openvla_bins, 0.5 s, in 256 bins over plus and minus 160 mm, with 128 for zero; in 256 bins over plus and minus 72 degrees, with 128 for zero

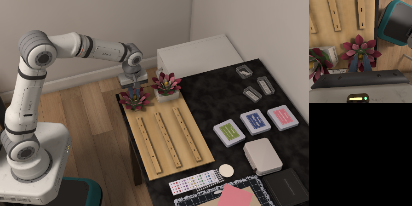R -84 -37 1594, 2 64 76, -95 26 -20, 15. Base. Camera 1258, -2 -65 -76

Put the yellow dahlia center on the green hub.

128 131 131 128 127 127 28 128 128 128
